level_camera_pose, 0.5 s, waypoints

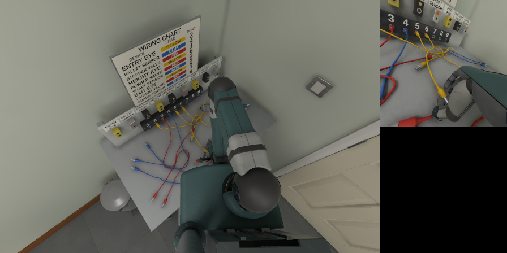R 94 941 340, -32 94 13, 24 -5 97, 16, tips 17 25 106, 17 69 108, 6 43 74. Camera 941, 0 88 47, 100 0 0
R523735335468594513524495597016t500500500i500500500m500500500

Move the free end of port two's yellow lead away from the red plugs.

R523737335468594513524495597018t499499500
